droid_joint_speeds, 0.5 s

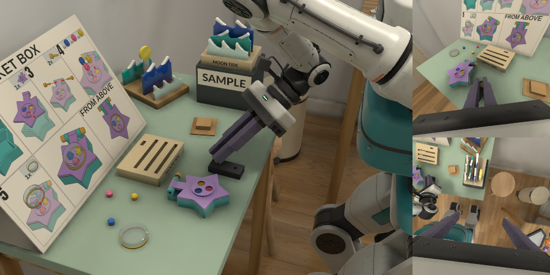R joints 140 50 -92 114 -44 108 -109, 292 -207 325, 0 0 -100, 0 -100 0, 128. L joints 114 -2 -130 126 71 -92 166, 407 151 43, 60 47 -64, 62 -78 0, 11. Torso joints 288. Base. Camera 196 850 630, 26 -76 -60, -95 -32 -1

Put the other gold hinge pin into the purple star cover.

[0.00, 0.00, 0.00, 0.00, 0.00, 0.00, 0.00, 0.00, 0.06, 0.05, 0.05, 0.04, 0.04, -0.01, -0.04, 1.00, 0.000, 0.000, 0.000, 0.000]
